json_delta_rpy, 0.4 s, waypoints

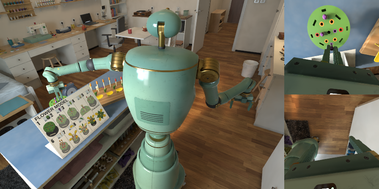R 350 -558 43, 0 -1 -100, 0 -100 1, 110. L -4 732 174, 0 0 -100, 75 -66 0, 11. Base. Camera -783 -187 876, 78 27 -57, 29 -95 -5

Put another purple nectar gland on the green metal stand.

{"right": {"position": {"x": -0.3, "y": 0.1, "z": 0.2}}, "left": {"position": {"x": 0.5, "y": 0.5, "z": -2.9}, "grip": 0.00}}
